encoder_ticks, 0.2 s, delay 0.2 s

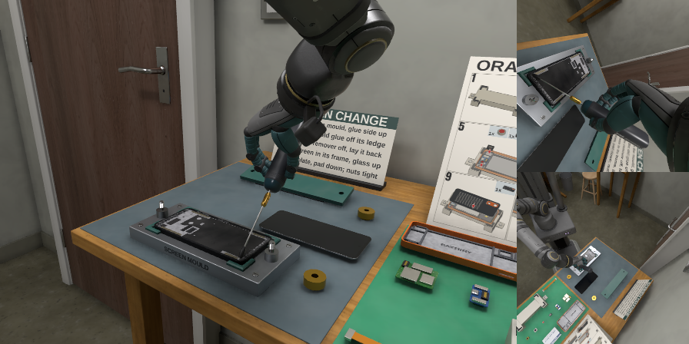R joints 40 46 55 86 8 56 -122, 538 106 118, 38 16 -91, -38 92 0, 21, tips 13 22 104, 20 55 105, 6 55 106. Torso joints 514. Base. Camera 255 -271 286, 52 78 -34, 83 -55 2
2498,2568,2671,3022,2141,2691,659,21,13,22,104,20,55,105,6,55,106,514,0,0,2048

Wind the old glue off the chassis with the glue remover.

2512,2556,2680,3038,2147,2690,656,6,14,38,99,18,47,103,5,47,102,514,0,0,2048
